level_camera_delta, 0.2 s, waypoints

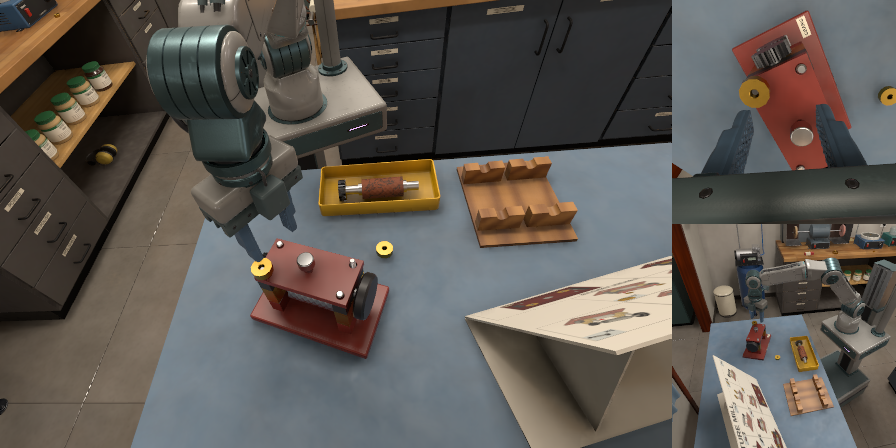R -130 367 284, -1 100 -1, 66 1 75, 50. Camera 548, -10 77 63, 99 12 0

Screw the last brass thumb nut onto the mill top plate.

R521501511500461500500
